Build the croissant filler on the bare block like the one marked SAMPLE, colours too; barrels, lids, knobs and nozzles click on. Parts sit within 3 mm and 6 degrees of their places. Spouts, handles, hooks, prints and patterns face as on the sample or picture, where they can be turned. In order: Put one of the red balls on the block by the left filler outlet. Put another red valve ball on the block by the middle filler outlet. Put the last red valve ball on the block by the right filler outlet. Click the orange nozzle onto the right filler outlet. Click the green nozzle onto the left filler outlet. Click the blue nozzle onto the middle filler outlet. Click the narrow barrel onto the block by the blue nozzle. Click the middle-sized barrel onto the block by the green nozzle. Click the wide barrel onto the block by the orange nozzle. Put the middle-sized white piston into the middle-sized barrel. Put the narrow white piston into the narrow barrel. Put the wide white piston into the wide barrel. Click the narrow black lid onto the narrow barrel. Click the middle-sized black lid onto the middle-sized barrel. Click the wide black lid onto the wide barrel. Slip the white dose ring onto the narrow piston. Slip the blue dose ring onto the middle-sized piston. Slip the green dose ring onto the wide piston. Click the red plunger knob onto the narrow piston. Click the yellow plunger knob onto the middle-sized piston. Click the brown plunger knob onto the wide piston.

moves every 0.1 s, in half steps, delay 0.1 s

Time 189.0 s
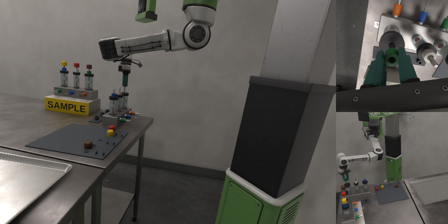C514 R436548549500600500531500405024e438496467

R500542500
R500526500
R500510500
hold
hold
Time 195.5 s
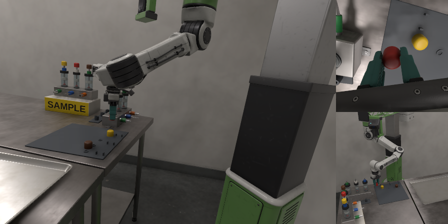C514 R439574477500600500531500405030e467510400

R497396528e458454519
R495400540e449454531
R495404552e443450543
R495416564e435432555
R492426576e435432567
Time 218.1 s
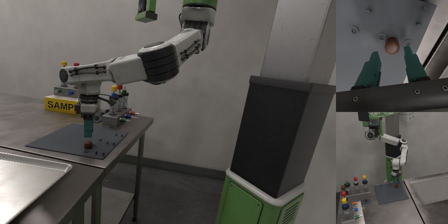C514 R431582424500600500531500405043e497504378

hold
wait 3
R500514502
R500530500
R500548500
R500556500
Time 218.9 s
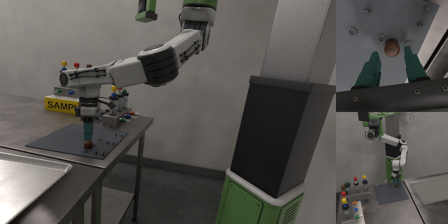C514 R431588424500600500531500405043e497507379

R500546500
R500528502
R500512500
hold
hold
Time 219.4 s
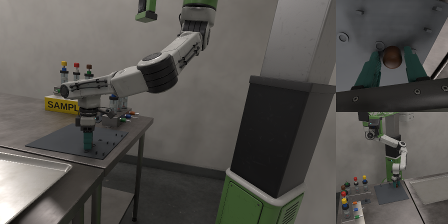C514 R431595424500600500531500405043e497511381

hold
R500500500500500500475
hold
hold
hold
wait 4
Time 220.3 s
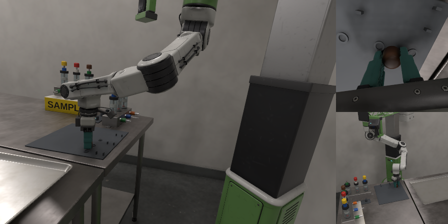C514 R431595424500600500531500405030e497511381

R502490500
R502476500
R500452506e494470488
R500424516
R501410534
R503412556
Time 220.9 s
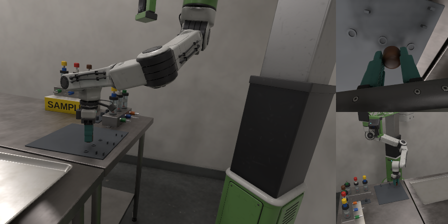C514 R431583426500600500531500405030e495504378

R502424576
R504436586e446480519
R504444592e437482527
R504444594
R504444596
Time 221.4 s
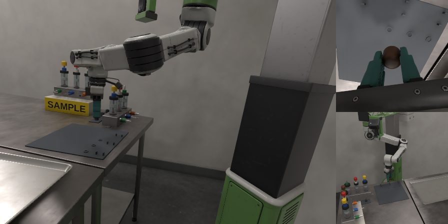C514 R432565448500600500531500405030e481498384

R506446594
R504446594
R504444594e425480560
R504444594e425474566
R504444594e428474570
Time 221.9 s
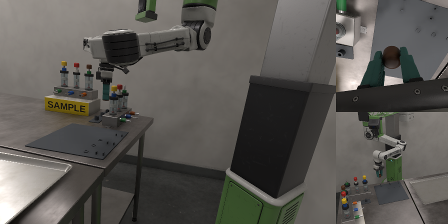C514 R433550473500600500531500405030e461494398

R506446594e434476573
R504446594
R504448596
R504452598
R506462600
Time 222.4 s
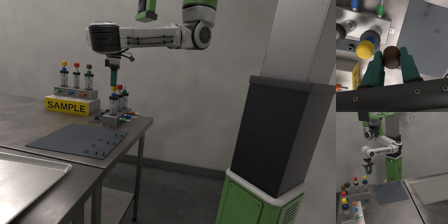C514 R434536498500600500531500405030e445488420

R506476604e458480601
R506492608e464482605
R504504608
R506516606
R504526604
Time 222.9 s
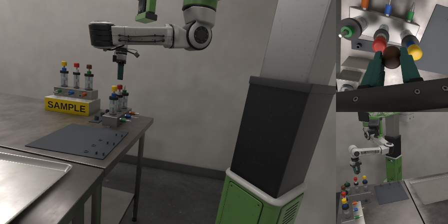C514 R435533526500600500531499405030e436485448

R504530594
R504526578
R503518558e503502558
R501512538e501494534
R502506520e502500518
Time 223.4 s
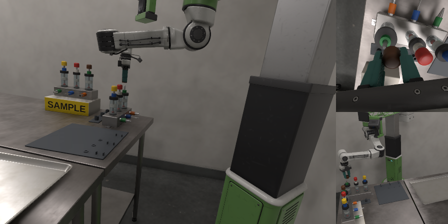C514 R436539547500600500531500405030e436487466

R502502508e500500506
Re500500502
hold
hold
R500512498
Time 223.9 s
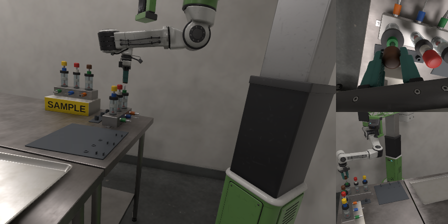C514 R436539549500600500531500405030e436487467

R500524498
R500528498
R500526500
R500524500
R500524500
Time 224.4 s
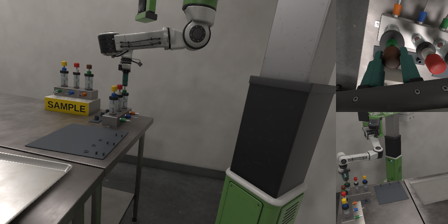C514 R436546549500600500531500405030e437491466

R500522500
R500524500
R500524500
R502522500
R502518500
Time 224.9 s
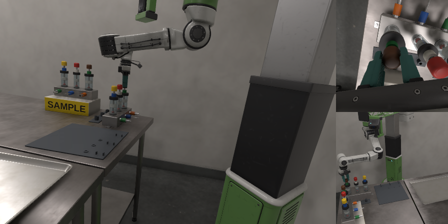C514 R436547549500600500531500405030e437492467

R500512500
R500508500
R500506500
hold
hold
R500506500500500500527
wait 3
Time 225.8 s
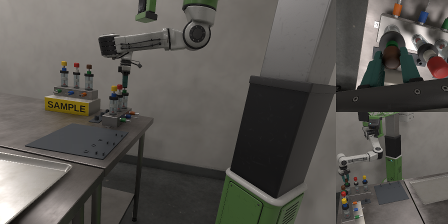C514 R436547549500600500531500405030e437492467

hold
hold
hold
hold
R502490500
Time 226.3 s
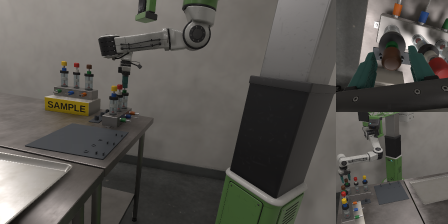C514 R436548549500600500531500405057e437492467

R502474498e496480500
R500450498e494468502
R500424500e492454502
R500412500e494456508
R500416500e496466508
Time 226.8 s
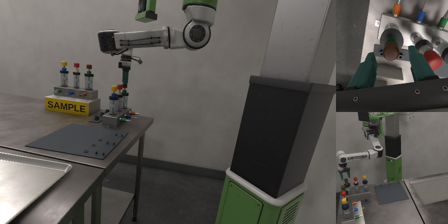C514 R436536549500600500531500405057e436484467

R500436500e498480506
R502458500e500494508
R502476500e502504508
Re500502502
hold
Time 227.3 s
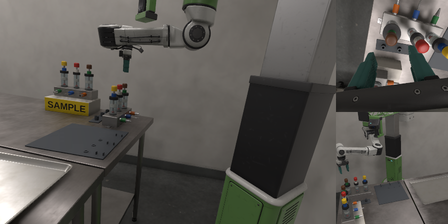C514 R436523549500600500531500405057e436482468

hold
hold
R500500500
hold
hold
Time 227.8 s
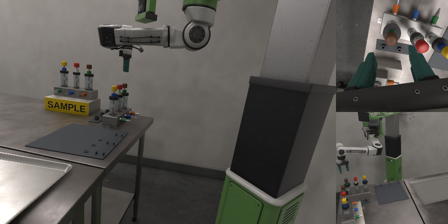C514 R436523549500600500531500405057e435481468

hold
hold
hold
hold
hold
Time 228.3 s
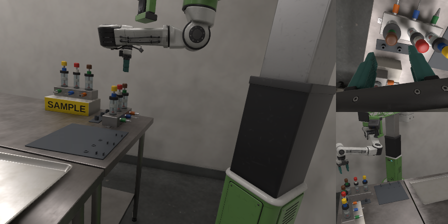C514 R436523549500600500531500405057e435481468

done
